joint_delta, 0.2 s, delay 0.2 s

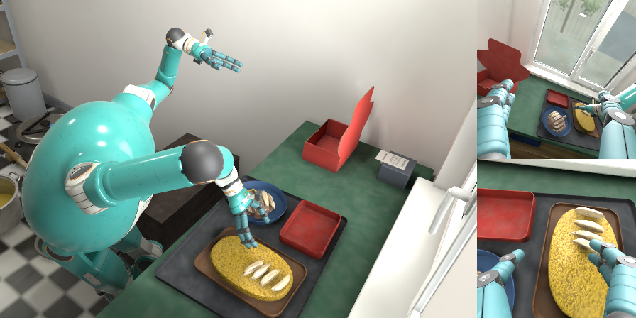R joints 144 46 -121 124 -110 72 41, 505 -129 98, 55 -28 -79, -38 -92 7, 101, tips 0 -60 145, 12 58 146, -12 58 147. L joints 15 69 76 138 -76 72 -53, 363 322 411, 85 -49 -18, -42 -84 34, 126, tips 0 75 145, 12 -74 147, -12 -74 147. Torso joints 402. Base. Camera 439 -921 986, -1 79 -62, 100 6 6

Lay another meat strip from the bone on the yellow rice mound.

R500434541467462452420499t500500500i500500501m500501500 L500499500500500500500500 B500500500
